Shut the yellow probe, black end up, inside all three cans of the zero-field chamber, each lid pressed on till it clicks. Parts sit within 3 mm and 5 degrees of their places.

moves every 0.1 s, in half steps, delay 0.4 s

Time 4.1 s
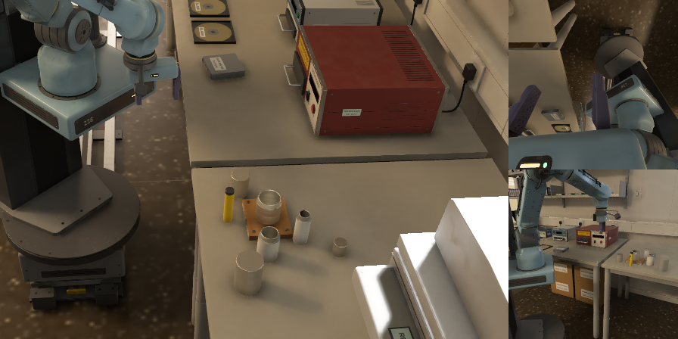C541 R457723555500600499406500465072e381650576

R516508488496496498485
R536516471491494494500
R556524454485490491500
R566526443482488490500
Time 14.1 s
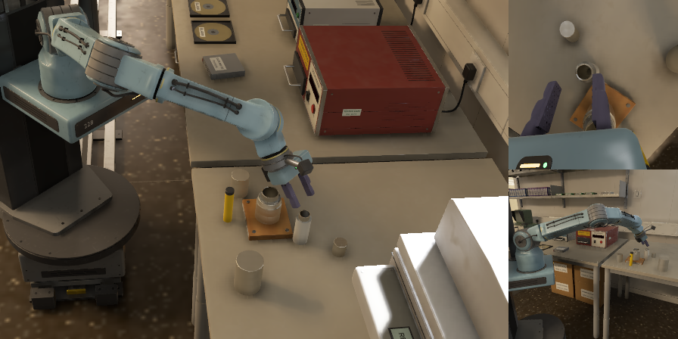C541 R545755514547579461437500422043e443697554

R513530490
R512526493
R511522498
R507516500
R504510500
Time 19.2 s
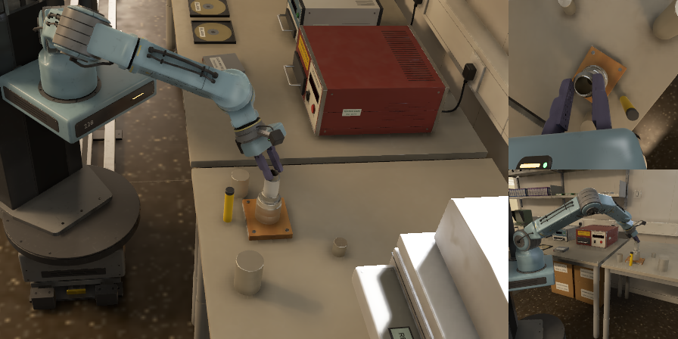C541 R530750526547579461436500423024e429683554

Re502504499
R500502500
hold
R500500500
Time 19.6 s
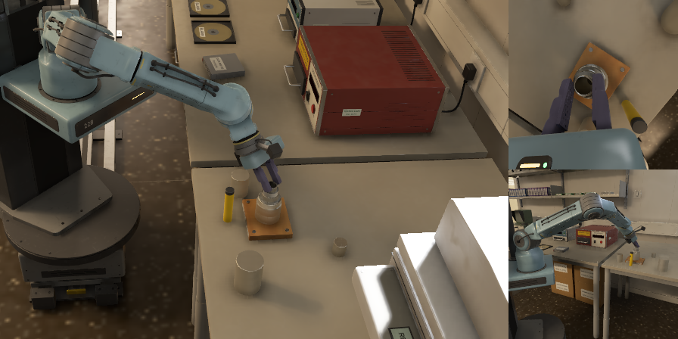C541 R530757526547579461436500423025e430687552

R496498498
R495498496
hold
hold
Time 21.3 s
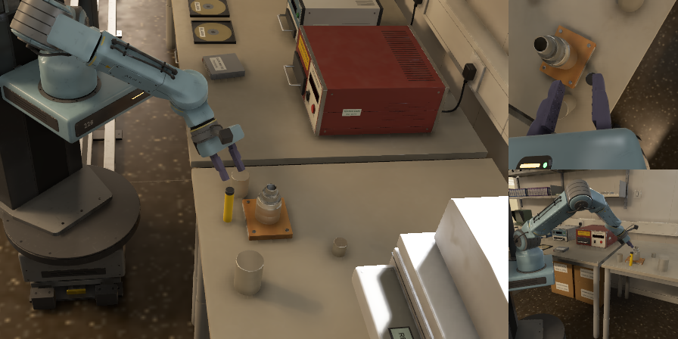C541 R505751527548575453430500429037e408675553

R507512496
R512526493
R514530492
R512526493
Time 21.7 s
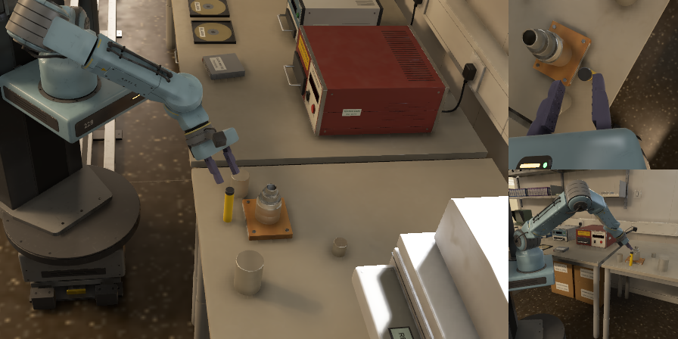C541 R504752527547574453430500429037e407675553

R512522497
R507518500
R503508501
hold
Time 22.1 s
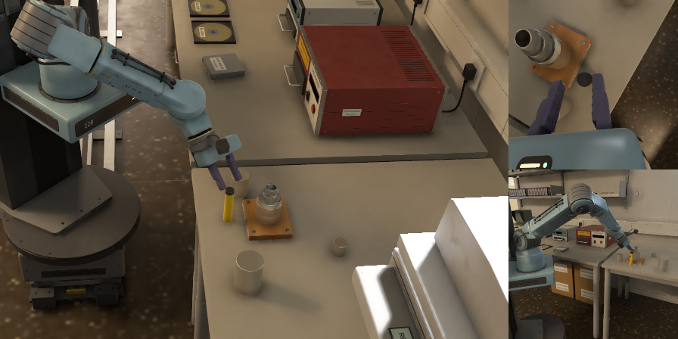C541 R506758526547574453430500429037e411680551

R500500500
R500500500500500500463
R500500500
hold
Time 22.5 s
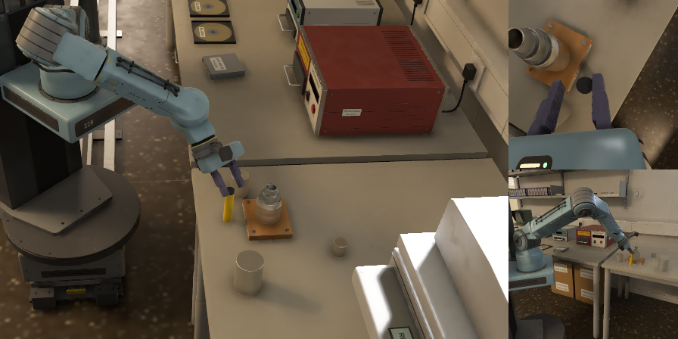C541 R507760526547574453430500429037e412681550

hold
hold
hold
hold
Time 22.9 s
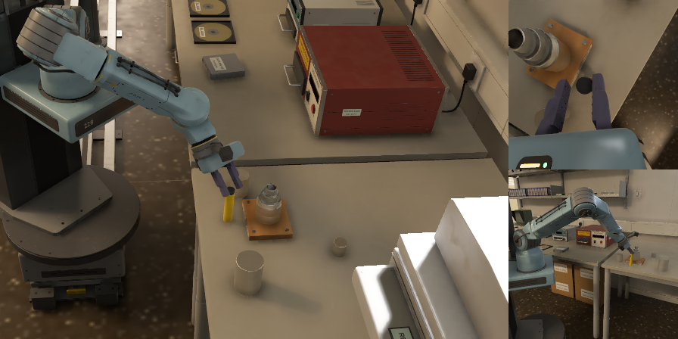C541 R507760526547574453430500429020e412681550

hold
R500480500e493492504
R500458500e490478511
R500438500e489462521
R506426501e491454527
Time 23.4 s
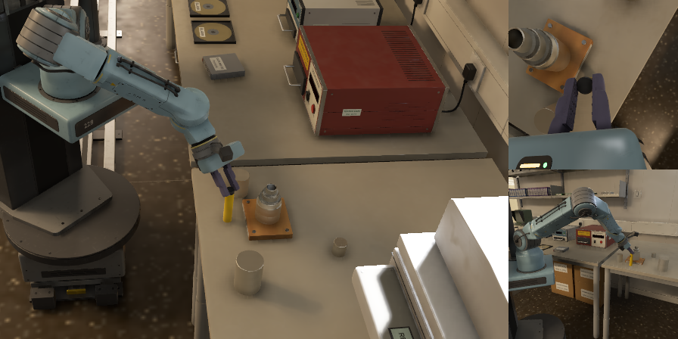C541 R507760526547574453430500429019e412681550

R514418500500498500500e496456528
R527420502e507462526
R548430501500494500500e526478519
R567444501500492500500e542496511
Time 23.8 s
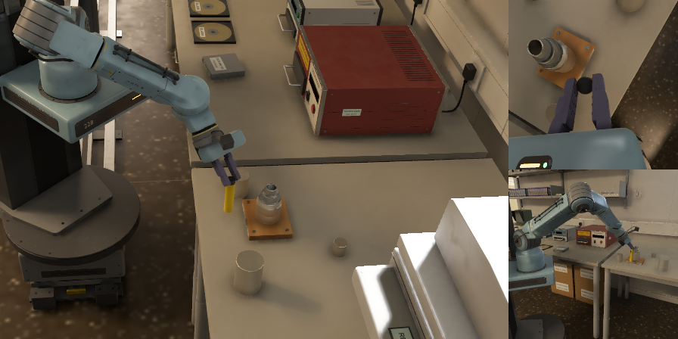C541 R508748526547574453430500429019e410674554

R578460501500490500500e554512504
R579476503500490500500
R557498500500494500500
R531514500500496500500
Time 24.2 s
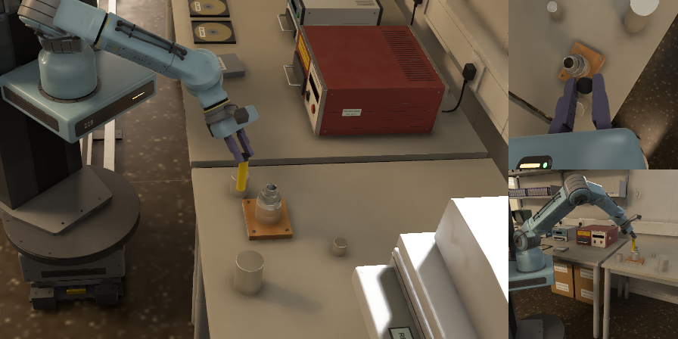C541 R520732526549575455433500426019e415669558

R512512500
hold
hold
hold
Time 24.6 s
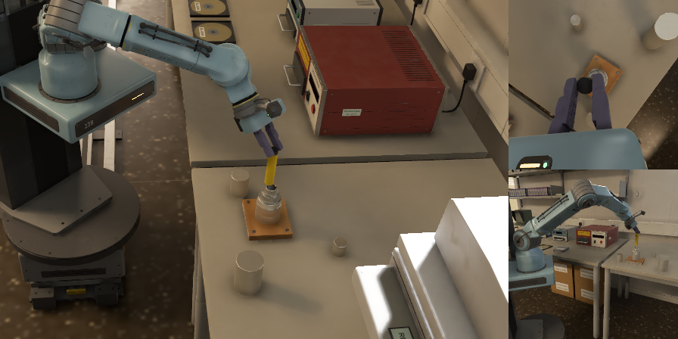C541 R530731526551575458436500423019e425673558

hold
R500502500
R500506500
R500510500
R500510500
R500510500
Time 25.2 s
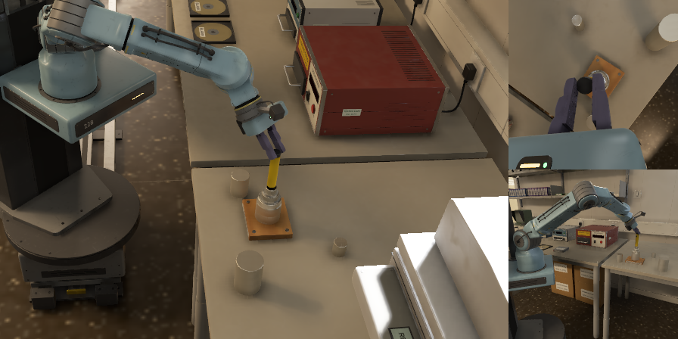C541 R531732526551575458437500423019e426674558

R500510500
hold
hold
hold
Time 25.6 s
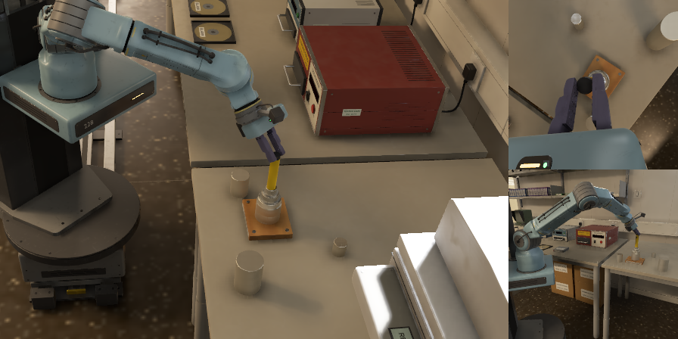C541 R531735526551575458437500423019e426675557

R499514498
R499530498
R500540500e503522486
R500540500
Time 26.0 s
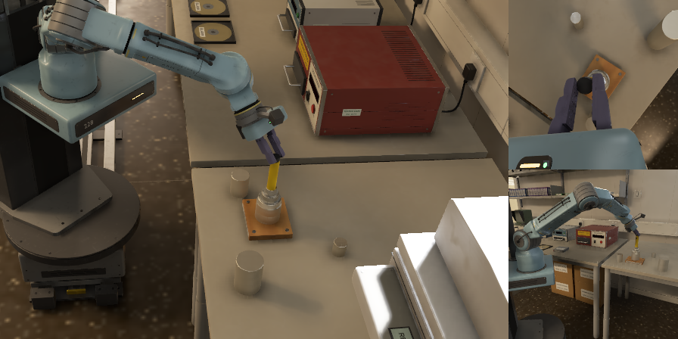C541 R531735526551575458437500423019e426675557

R499542498
R501540502
R500540500
R500534500
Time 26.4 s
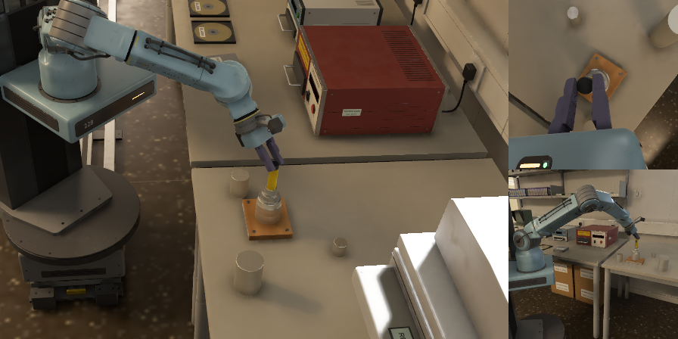C541 R531744526551575458437500423019e427679555

R500526500
R500518500500500500513e500516493
R500508500
hold
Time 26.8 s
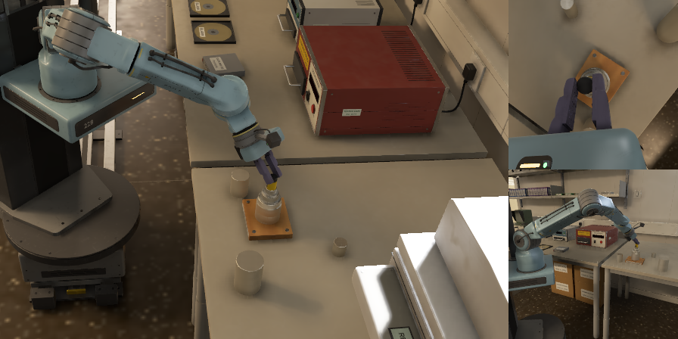C541 R531752526551575458437500423019e429683554

hold
hold
R496500498
R495498496
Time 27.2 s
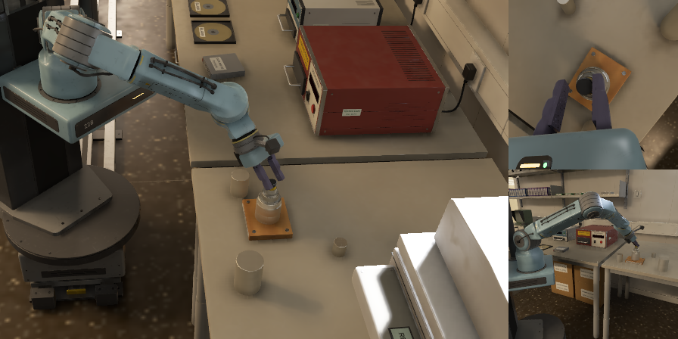C541 R531754526551575458437500423032e429685553

hold
hold
hold
R502482499
R507466496499502498500
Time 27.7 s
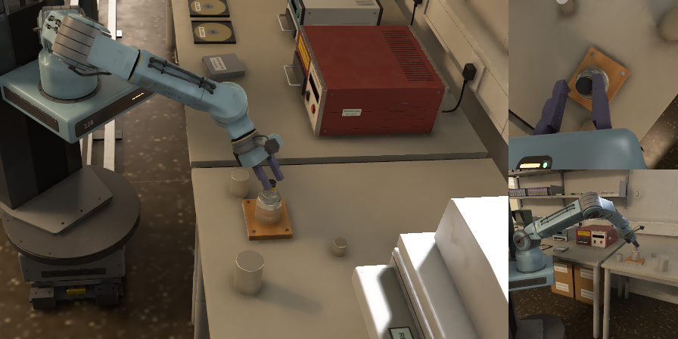C541 R530753526551575458437500422032e428684553

R531466486494508494500
R558480471490516492516e555516513
R576500463489522490500e577538514
R580514458489524490500e587550519
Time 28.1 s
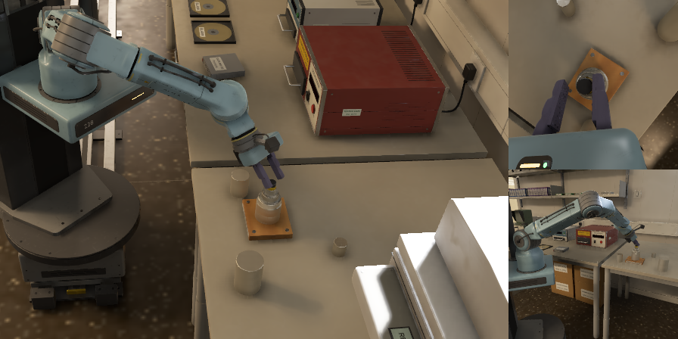C541 R531749525552574456436500423032e428682554

R584520457486524490500e593560525
R582522458485522488500
R576528460488522489500
R568538465489520490500
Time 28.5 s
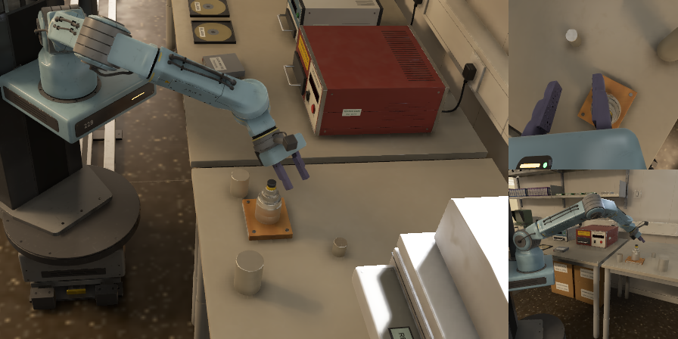C541 R545749518549568445426499433048e443689557

R551550476491514494500
R529560487493508497500
R512554493496504498500e519554507
R505542497e504538500
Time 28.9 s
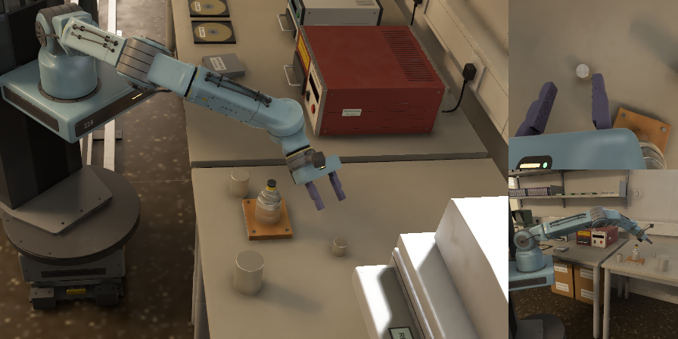C541 R562755509544559432416500446048e463705565

R499522498e503516498
hold
hold
hold
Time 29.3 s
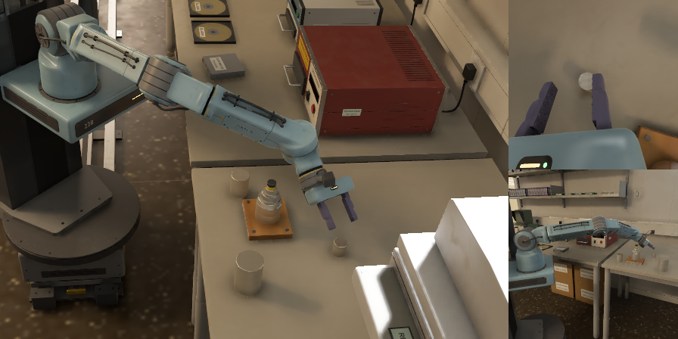C541 R566766507542556429414500449048e469717568

R503516493
R507532489
R510538486
R510532489
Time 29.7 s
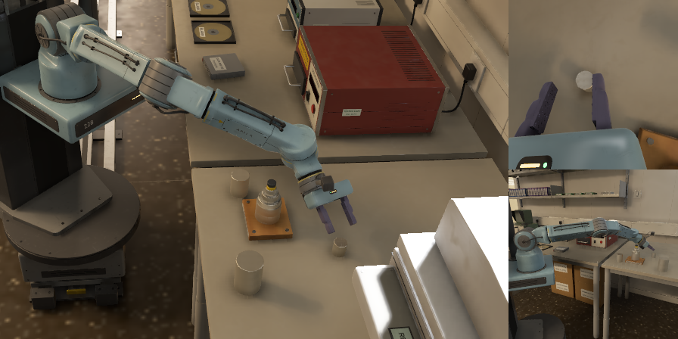C541 R566767507542556428414500449048e469717568

R510528494
R507520496
R503510498
hold
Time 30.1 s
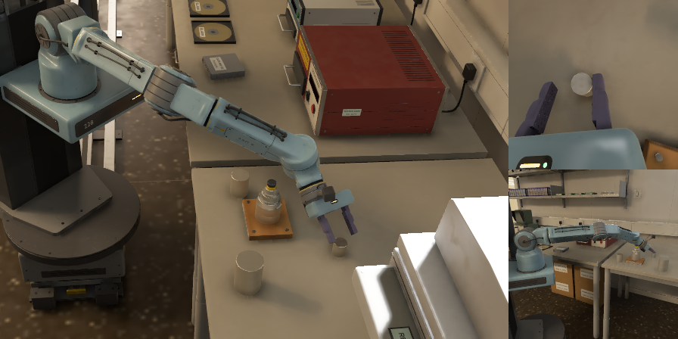C541 R568775505542556429414500449048e472725571

hold
R498498501500500500460
R500500500500500500460
R500500500500500500460
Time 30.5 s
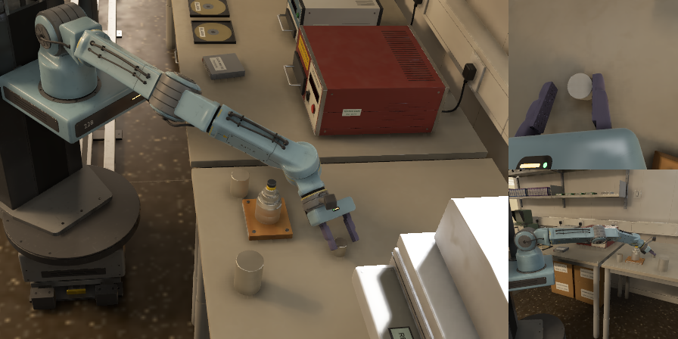C541 R569776504542556429414500449048e474729572

hold
hold
R500500500500500500460
R500500500500500500464
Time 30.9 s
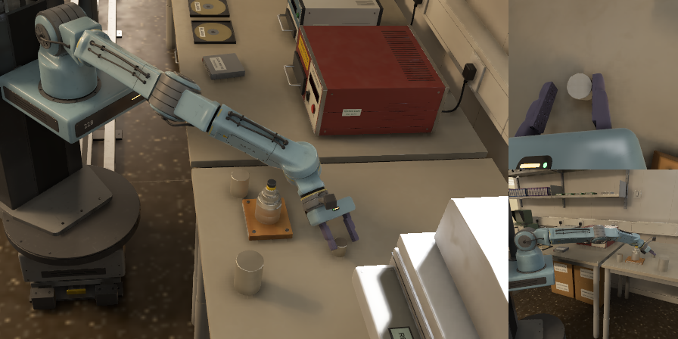C541 R569777504542556429414500449048e474728572

hold
hold
hold
R500476500
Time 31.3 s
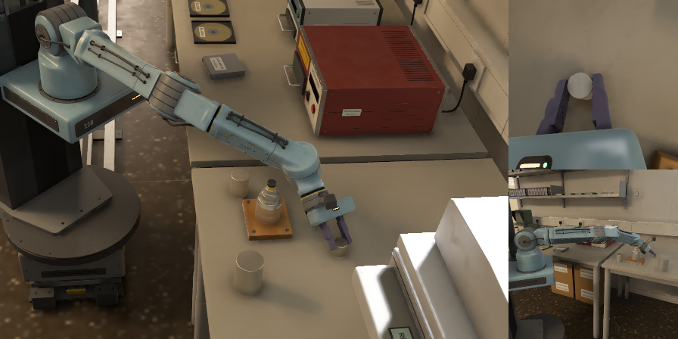C541 R568776504542556429414500449029e474728572

R500452500
R493428504500498500500
R485420509e465426474
R468422517500496500500e449416463
R457432522500492500500
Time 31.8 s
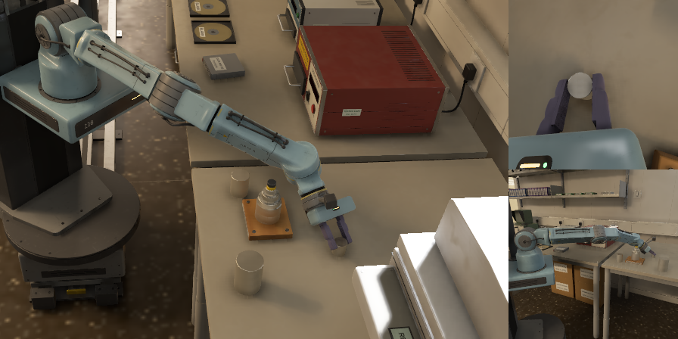C541 R569773504542556428414500449029e473725572

R444446528500490500500
R432458535500490500500
R424468540500488500500e414420471
R417470544501486502500e409428474
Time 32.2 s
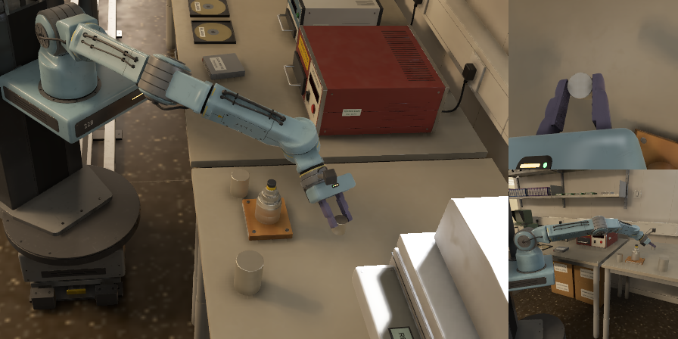C541 R564757507544556430415500447029e463706565

R412470548501486502500e407428482
R416470547500488500500e413434493
R426480541500488500500e425448497
R450498526501492502500e452476494
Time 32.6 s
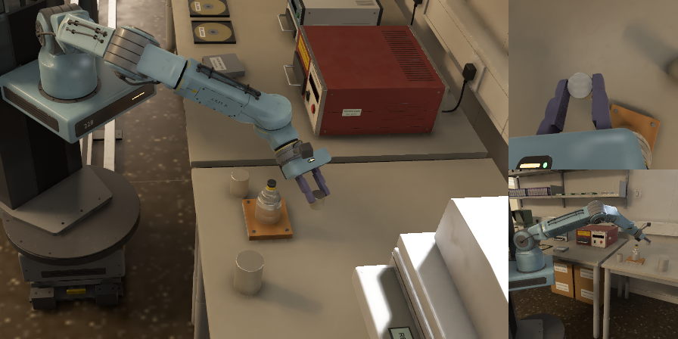C541 R549748515550555434420500440029e444688558

R475512513501496502500e475494494
R491510505
hold
hold
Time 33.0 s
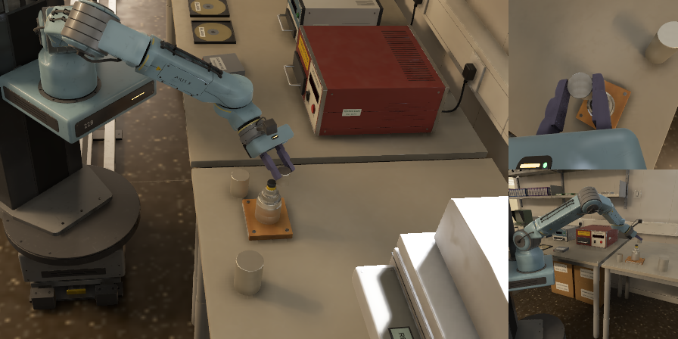C541 R531742524556555438426499432029e429677557

hold
R500510500
R498520501502500499500
R497524499
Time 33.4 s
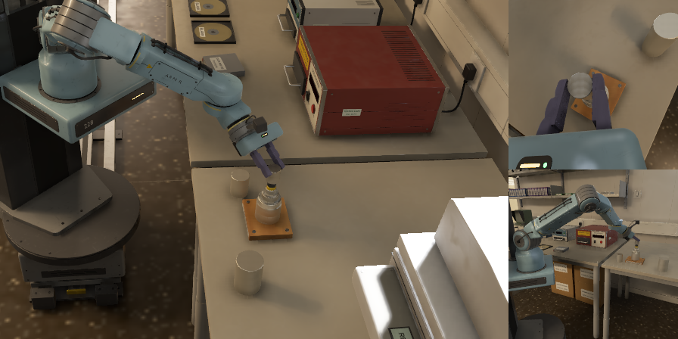C541 R529744525556556439427499432029e428677557

R499520498
R500518500
R500516500
R500516500
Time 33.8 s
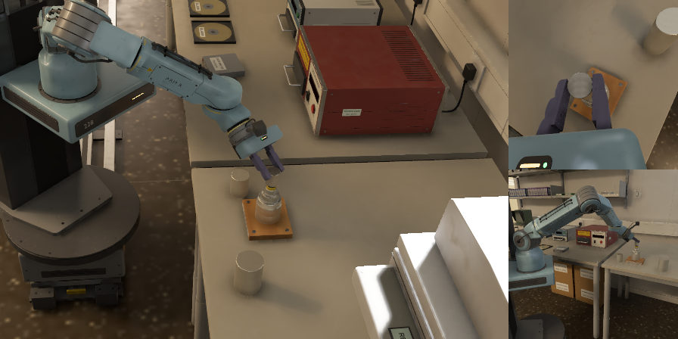C541 R529747525557556440427500432029e428679555

R500518500
R500516500
R500514500
R500516500
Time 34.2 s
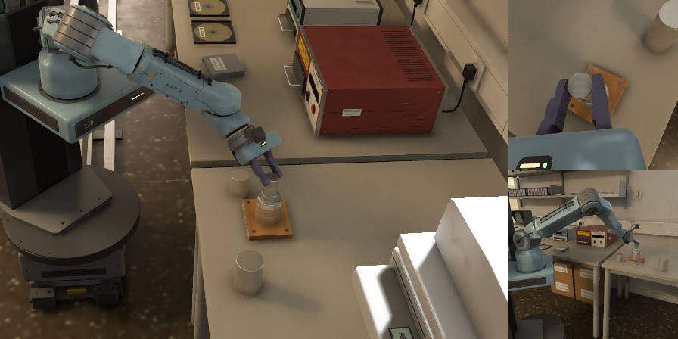C541 R529751525556556440427500432029e429682554

hold
R499504498
R500494500e496498500
R500490500
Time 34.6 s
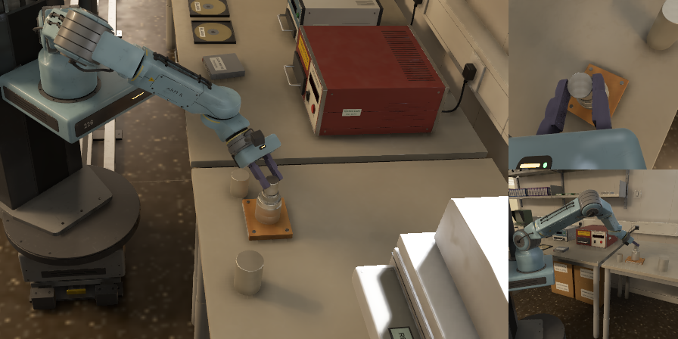C541 R529752525557555439427500432029e430683554

hold
hold
hold
R500502500
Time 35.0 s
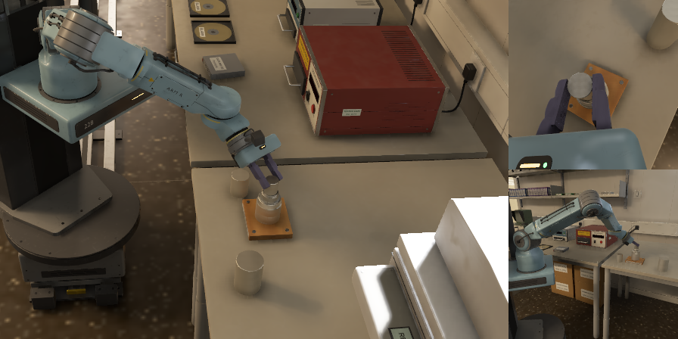C541 R529752525556556440427500432029e429683554

R500506500500500500513
R500506500
hold
hold
hold
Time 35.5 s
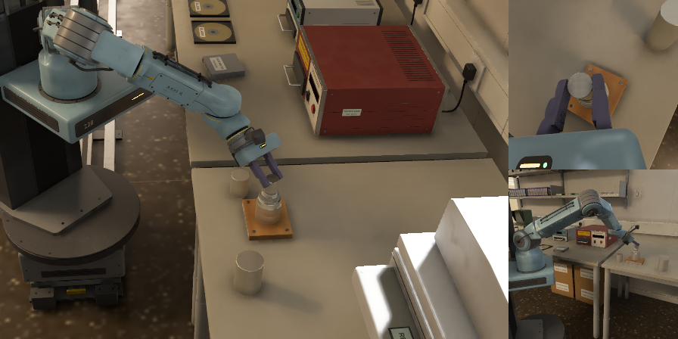C541 R529752525556556440427500432030e429683554

R499498498
R496494498
R493482500
R487474510502498503500
R472490534507492507500
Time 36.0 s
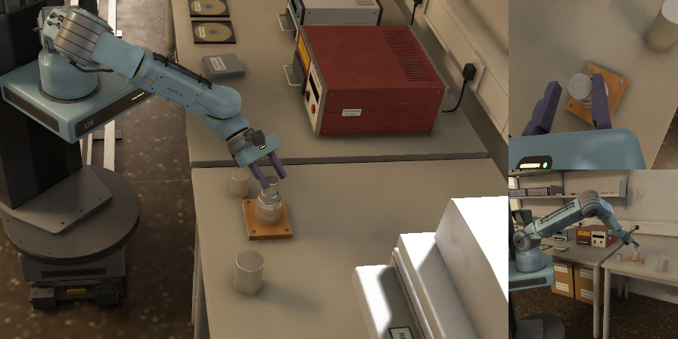C541 R529752525556556440427500432042e429683554

R452516556512488511520e464474503
R442534566514486515500e462480500
R443538568515484517500e466482502
R444538565514484515500e471484502
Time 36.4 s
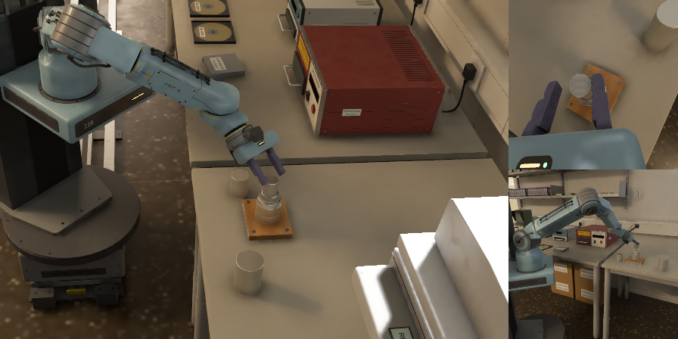C541 R526749529557559442429500430042e426678556

R449536558511488514500e477490500
R464536541509492511500
R483532522
R494520506
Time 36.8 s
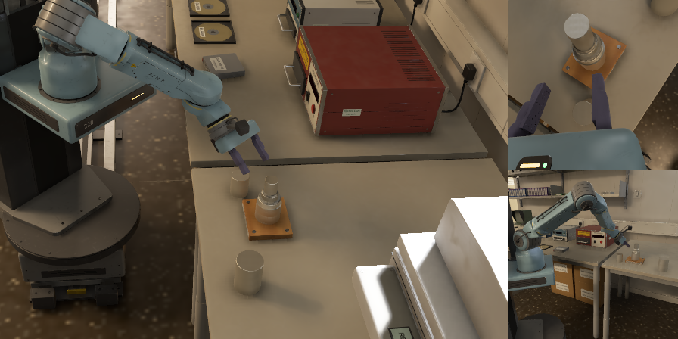C541 R515755541555569454436500423062e418674556

R498508501501498502500
hold
R500500500500500500500
hold
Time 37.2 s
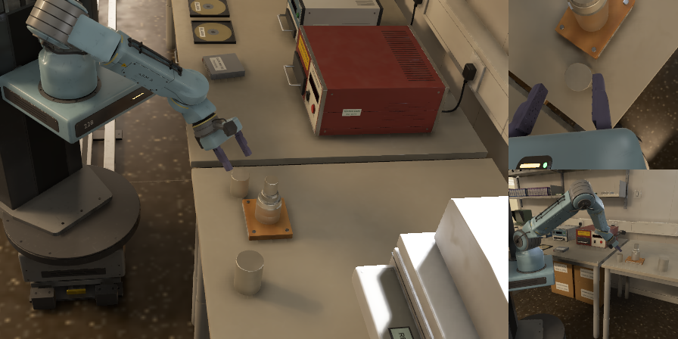C541 R508762549554574460440500420062e417675555

hold
R507514496
R515530493
R517536494
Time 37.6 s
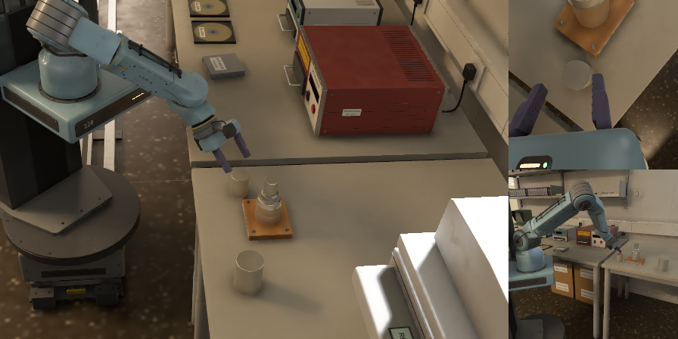C541 R508762549553575461441500419062e417675555

R514532496
R511526498
R510520501
R506510501
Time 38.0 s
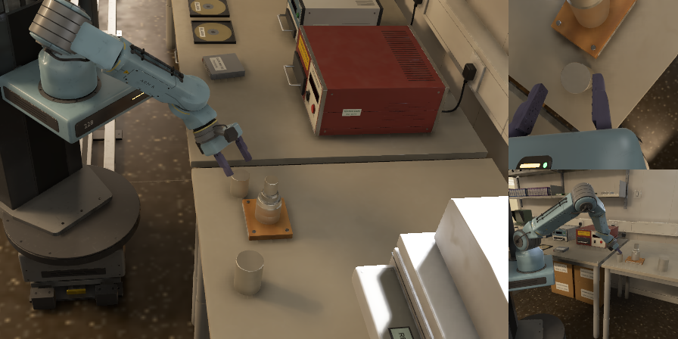C541 R510767548553575461441500419062e420679553

hold
hold
R500500500500500500460
R500500500500500500460
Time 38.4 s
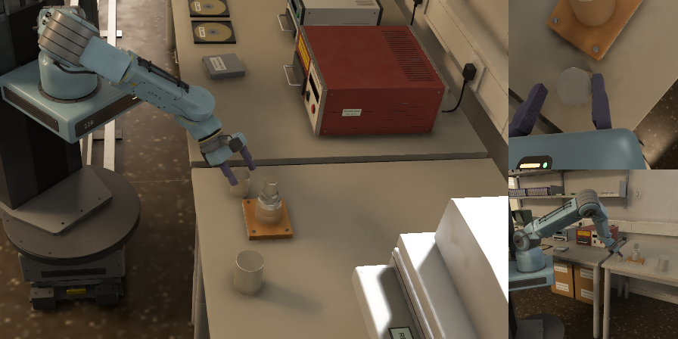C541 R513772548553575461441500419062e423683551

R500500500500500500460
R500500500500500500460
R500500500500500500490
R499500498500500500490
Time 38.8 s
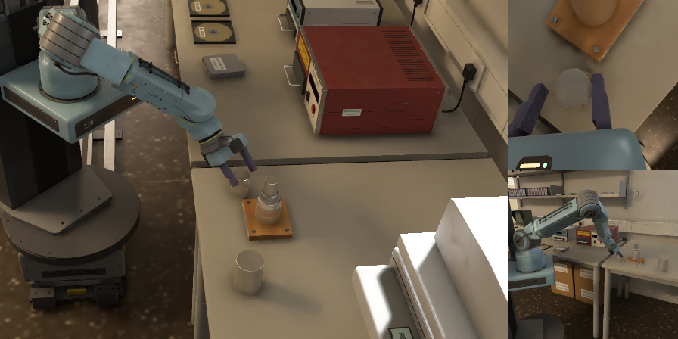C541 R513772548553575461441500419046e423683551

R499500498500500500490
hold
hold
hold
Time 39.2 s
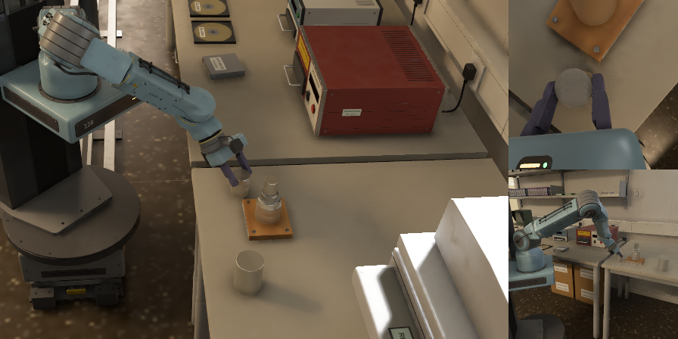C541 R513772548553575461441500419043e423683551

hold
R500480500e493488504
R500458500e490470514
R500438500e486452523
R503426498e484444531
R509416488500502500500e487442536
R515418479e492448536
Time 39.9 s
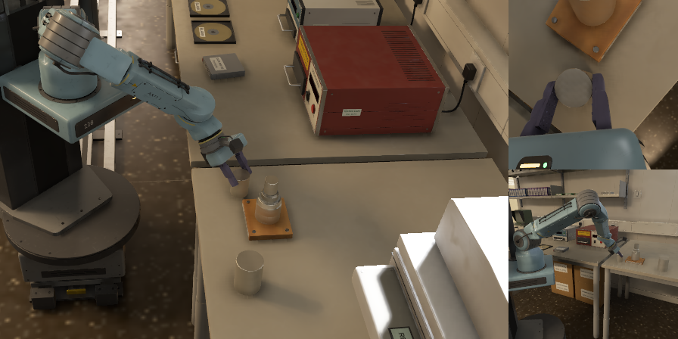C541 R512768547553575461441500420043e421680553

R522424467500502500500e497460530
R529428456e504476521
R540438443500504500500e514494508
R544450435
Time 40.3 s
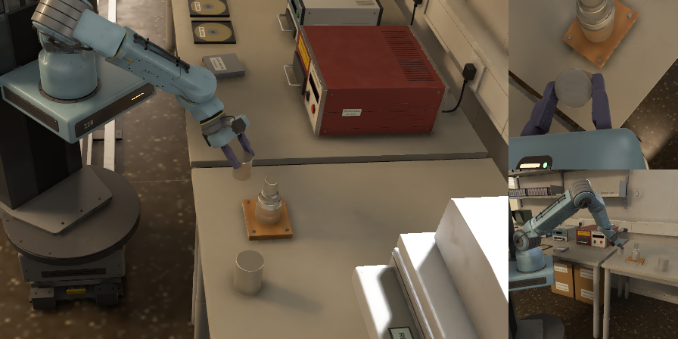C541 R514753546553575460440500420043e419668560

R546464434500504500500
R542476439499504498500
R527502460
R508522483
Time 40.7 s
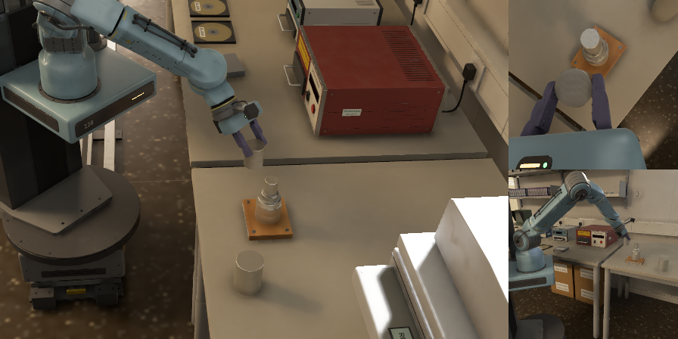C541 R521738535552575459438500421043e421666562

R501518497
hold
hold
R500502500
